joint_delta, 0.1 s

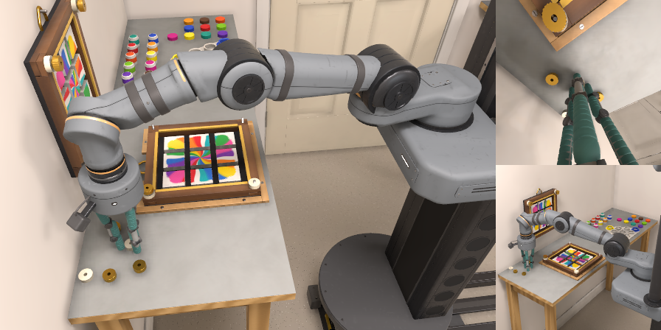R joints -12 -1 69 39 -24 85 68, 717 146 15, 1 1 -100, -98 -18 -1, 24. Torso joints 702. Camera 544 667 700, -9 -72 -69, -99 12 0

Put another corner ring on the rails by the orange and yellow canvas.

R500500498507499500501497
